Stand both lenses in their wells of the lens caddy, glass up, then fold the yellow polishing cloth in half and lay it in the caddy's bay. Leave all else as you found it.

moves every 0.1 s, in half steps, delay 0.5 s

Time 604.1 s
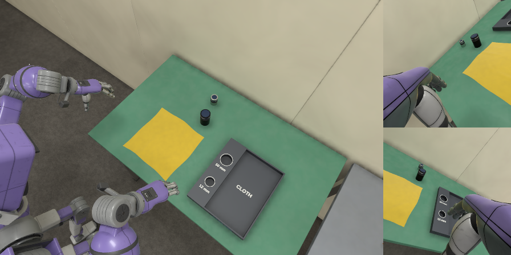C563 R470702292500600500582500558096t515488623i521606624m504606625r487607622e448693214 L405712390500600500418500442096t515512623i521394624m504394625r487393622e323700399

hold
R500494500e501500501 L500494500e506504500
R499480499e506500511 L499480499e516506501
R499462499e508494518 L499462499e524502498
R499452499e508482521 L499450499501500499500e528494496
R500450500501500499500e502472516 L500452500e522484494
R500460500e500472511 L500462500e517480494
R500462500e500472508 L500462500e515478493
R500464500e500470508 L500464500e515478493
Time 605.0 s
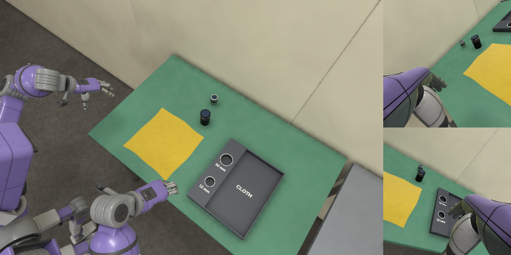C563 R470699292500600500582500558096t515488623i521606624m504606625r487607622e448693215 L405709390500600500418500442096t515512623i521394624m504394625r487393622e324701399

R501460501e499466510 L501462501e518478492
R501468501499500501500e499472510 L501468501e521486492
R501482501e500482506 L501480501499500501500e518496492
L503494500e511502494
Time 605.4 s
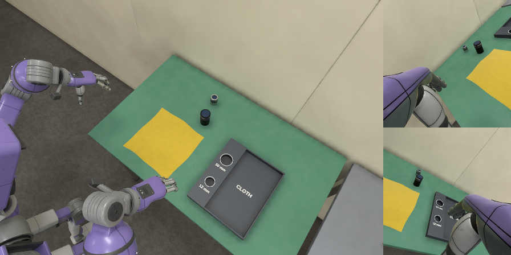C563 R470689292501600501582499558096t515488623i521606624m504606625r487607622e449688218 L405699390501600500418501442096t515512623i521394624m504394625r487393622e329698398

Le506504497
hold
hold
hold
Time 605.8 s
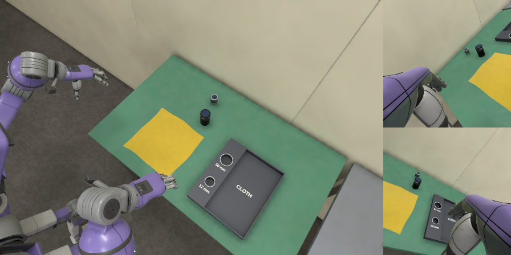C563 R470681292500600500582500558096t515488623i521606624m504606625r487607622e449682220 L405691390501600500418501442096t515512623i521394624m504394625r487393622e333694396

hold
B502497501
B505493503
B508490505
B510486506
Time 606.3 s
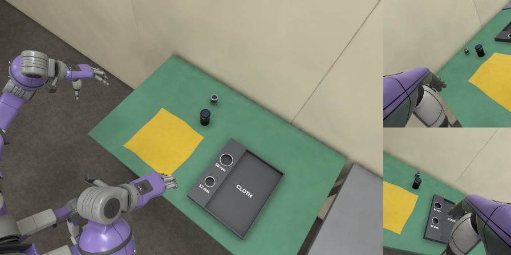C563 R470681292500600500582500558096t515488623i521606624m504606625r487607622e449681220 L405691390500600500418500442096t515512623i521394624m504394625r487393622e334694395

B512483508
B515480510
B517477511
B519474511
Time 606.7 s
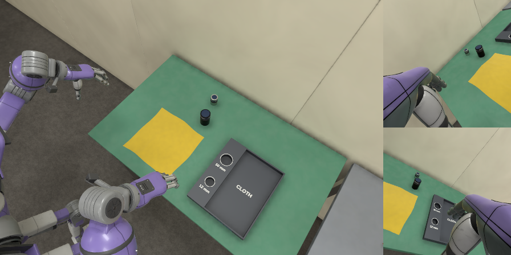C563 R472681292500600500581500558096t515488623i521606624m504606625r487607622e450681220 L406691390500600500419500442096t515512623i521394624m504394625r487393622e335694395

L500500500 B521471513
B523469514
B524467515
B525465516
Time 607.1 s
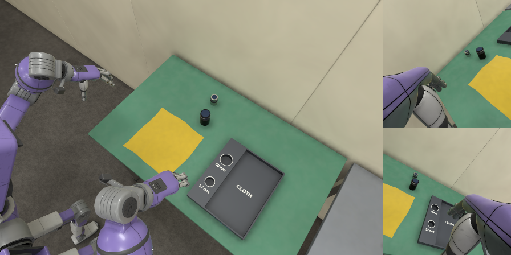C563 R480681293500600500580500560096t515488623i521606624m504606625r487607622e460681220 L412691389500600500420500440096t515512623i521394624m504394625r487393622e340694392

B527464517
B528463517
B528463518
B528462518
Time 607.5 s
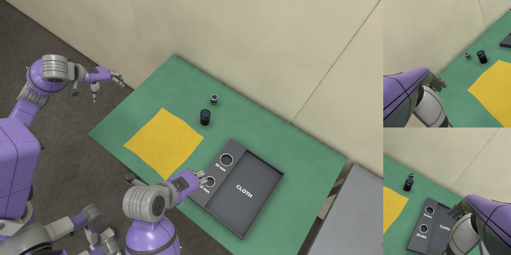C563 R494681294500600500577500563096t515488623i521606624m504606625r487607622e476681220 L423691387500600500423500437096t515512623i521394624m504394625r487393622e350694388

B528461518
B528462517
B529461518
B528462517
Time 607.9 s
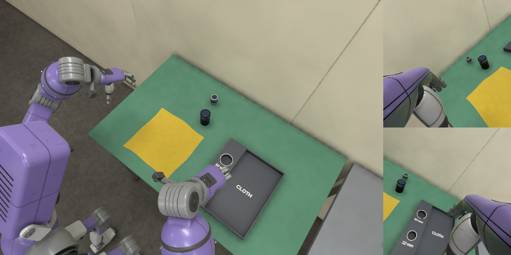C563 R512681297500600500574500567096t515488623i521606624m504606625r487607622e496681222 L435691386500600500426500433096t515512623i521394624m504394625r487393622e362694383

B527464517
B526466516
B524468515
B523469514
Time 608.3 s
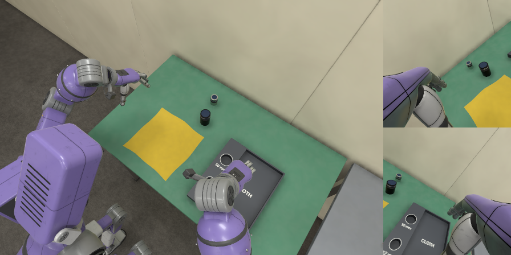C563 R529681300500600500570500571096t515488623i521606624m504606625r487607622e518681225 L448691385500600500430500429096t515512623i521394624m504394625r487393622e376694378

B521471513
B519473512
B517476511
B515480510
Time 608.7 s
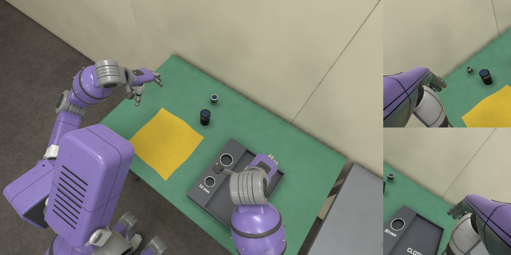C563 R546681304500600500567500575096t515488623i521606624m504606625r487607622e539681229 L460691385500600500433500426096t515512623i521394624m504394625r487393622e389694375

B513483508
B510487506
B507490505
B505493503
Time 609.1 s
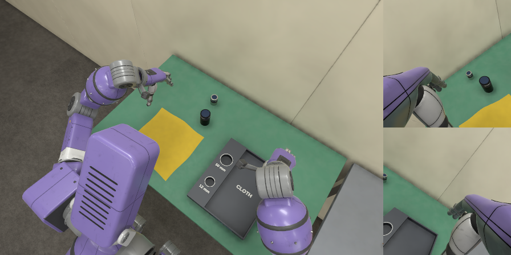C563 R559681308500600500564500577096t515488623i521606624m504606625r487607622e555681232 L471691386500600500436500423096t515512623i521394624m504394625r487393622e399694372

hold
hold
hold
hold
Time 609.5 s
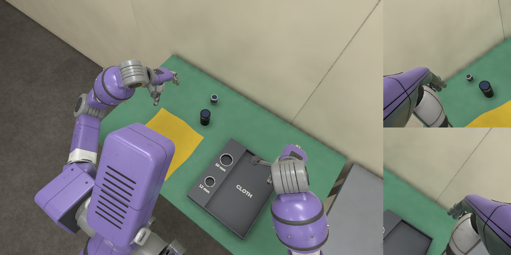C563 R566681311500600500562500579096t515488623i521606624m504606625r487607622e565681235 L476691386500600500438500422096t515512623i521394624m504394625r487393622e406694371

hold
hold
hold
R496502500502500503500
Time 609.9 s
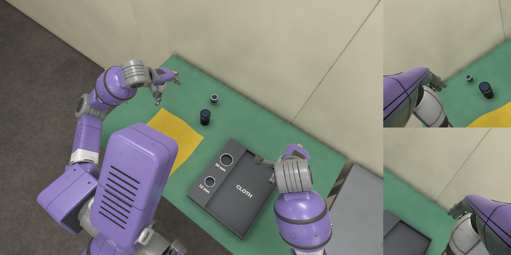C563 R567681311500600500562500579096t515488623i521606624m504606625r487607622e567681235 L477691386500600500438500421096t515512623i521394624m504394625r487393622e407694371

R490504503505500509500
R484506504508502514500e500504488
R478508506509504520500e500500484
R472506504510504526500e501504481
R465506504514504533500e501510478
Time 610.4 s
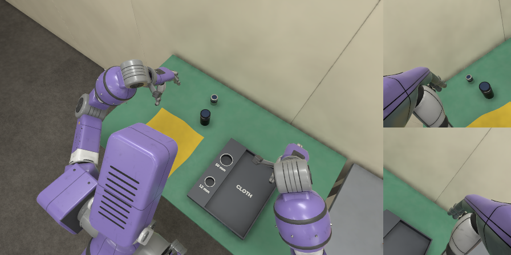C563 R567681311500600500562500579096t515488623i521606624m504606625r487607622e567681235 L477691386500600500438500421096t515512623i521394624m504394625r487393622e407694371

R458506503516506539500e503510473
R451504503515510547500e501508469
R443498500515512554500e499510466
R438492496513514564500e498510464
